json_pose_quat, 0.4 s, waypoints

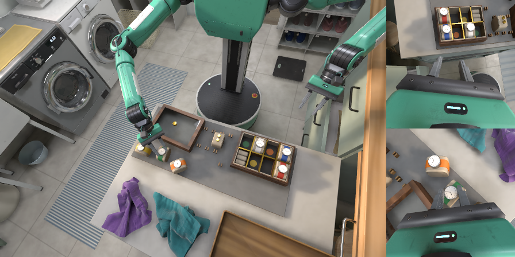R 775 -97 80, 36 50 -79, 81 -58 0, 34. L 426 438 197, 55 -16 -82, -28 -96 0, 43. Camera 945 240 884, -36 -27 -89, -39 91 -12
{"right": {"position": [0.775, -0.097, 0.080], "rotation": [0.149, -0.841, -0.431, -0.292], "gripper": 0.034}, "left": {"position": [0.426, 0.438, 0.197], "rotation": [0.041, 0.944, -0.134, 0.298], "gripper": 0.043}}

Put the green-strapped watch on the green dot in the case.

{"right": {"position": [0.771, -0.092, 0.116], "rotation": [0.148, -0.840, -0.431, -0.293], "gripper": 0.028}}
